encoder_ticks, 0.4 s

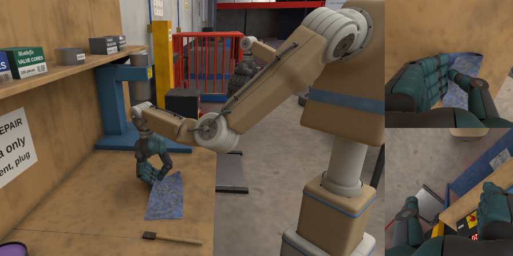R joints 54 15 60 17 -113 -81, 662 -241 228, 0 0 -100, 0 100 0, 156, tips 0 -96 181, 43 93 184, 14 93 184, -14 93 184, -43 93 184. L joints 24 34 66 39 -97 46, 505 455 36, -8 -11 -99, -61 -78 14, 0, tips 0 9 176, 43 -12 182, 14 -12 182, -14 -12 182, -43 -12 182. Torso joints 703. Camera -265 893 596, 72 -58 -38, -63 -78 -1
2667,2220,2733,2245,765,1122,156,0,-96,181,43,93,184,14,93,184,-14,93,184,-43,93,184,2319,2440,2797,2490,939,2573,0,0,9,176,43,-12,182,14,-12,182,-14,-12,182,-43,-12,182,703

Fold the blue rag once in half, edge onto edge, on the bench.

2668,2220,2730,2244,766,1122,156,0,-96,181,43,93,184,14,93,184,-14,93,184,-43,93,184,2323,2442,2789,2489,944,2569,0,0,-4,170,43,-5,179,14,-5,179,-14,-5,179,-43,-5,179,703
